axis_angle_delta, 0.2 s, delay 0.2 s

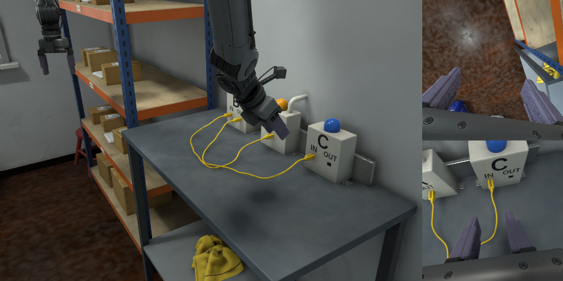R 385 -479 967, 59 -17 -79, -28 -96 0, 40. L 269 431 1012, 0 0 -100, 65 -76 0, 94. Base. Camera -359 -939 1337, 67 62 -42, 67 -74 -3

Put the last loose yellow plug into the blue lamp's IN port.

done
